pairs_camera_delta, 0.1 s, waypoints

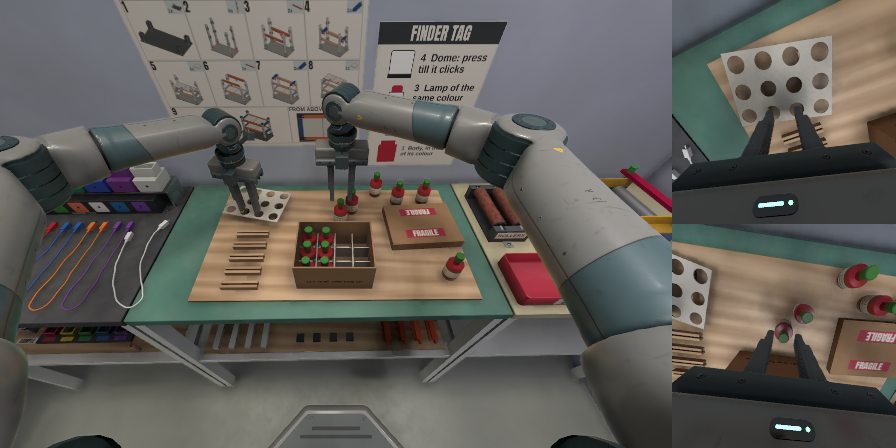R 14 -82 742, 0 67 74, 100 0 0, 38. L -265 -51 788, 0 66 75, 98 16 -15, 38. Base. Head 0 48. Camera 611, 0 -67 -74

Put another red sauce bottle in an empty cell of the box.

R: position x=+0 y=+12 z=+8 rotation rx=-0.1 ry=-0.2 rz=+0.0 | L: position x=+0 y=+0 z=+0 rotation rx=+0.0 ry=-0.7 rz=-0.6 | base forward=+0 left=+0 turn_left=+0.0 | head pan=+0.2 tilt=+0.0
